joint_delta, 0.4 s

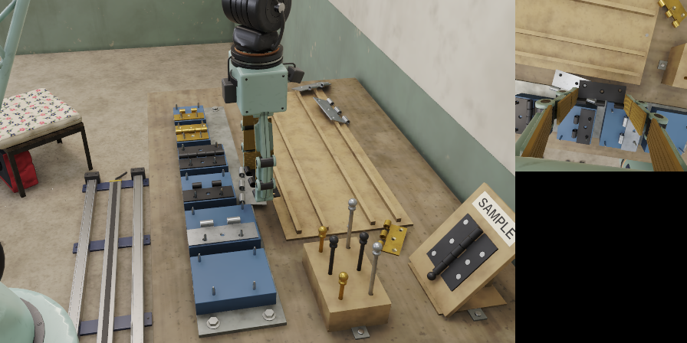R joints 55 24 129 -1 27 34, 351 -457 83, 0 -1 -100, -100 -4 0, 101. Torso joints 82. Base. Camera -481 -301 659, 82 -15 -56, -18 -98 1

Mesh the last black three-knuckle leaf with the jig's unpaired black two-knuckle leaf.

R468494513508495226491
